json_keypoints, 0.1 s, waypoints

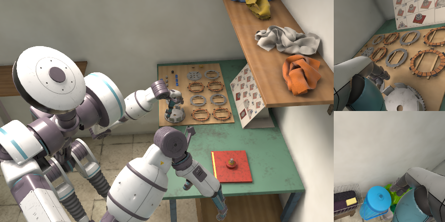R 687 100 458, 0 1 -100, 100 0 0, 119, tips 21 -14 152, 30 130 154, 6 130 155. L 70 665 79, -2 -1 -100, 17 -99 1, 119, tips 21 14 152, 34 -130 154, 9 -130 154. Base. Camera 959 -336 1351, -50 52 -69, 75 66 -4
{"right": {"points": [686.6, 99.4, 578.0, 617.0, 99.9, 458.1, 756.0, 100.2, 458.0], "thumb": [21.3, -13.6, 151.9], "index": [29.9, 129.6, 153.6], "middle": [5.8, 130.3, 154.5]}, "left": {"points": [72.0, 666.4, 198.9, 81.8, 596.7, 79.4, 58.0, 733.7, 78.5], "thumb": [21.3, 13.9, 151.8], "index": [34.1, -129.9, 153.7], "middle": [9.1, -130.3, 154.4]}, "base": [0.0, 0.0, 0.000]}

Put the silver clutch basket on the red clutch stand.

{"right": {"points": [686.4, 100.0, 578.6, 616.9, 100.1, 458.7, 755.9, 100.1, 458.6], "thumb": [21.2, -13.5, 151.9]}, "left": {"points": [71.3, 666.6, 199.2, 65.7, 597.0, 79.4, 74.4, 735.7, 79.0], "thumb": [21.3, 14.3, 152.2], "index": [34.1, -129.9, 153.8], "middle": [9.1, -130.4, 154.4]}, "base": [-0.1, 0.2, 0.000]}
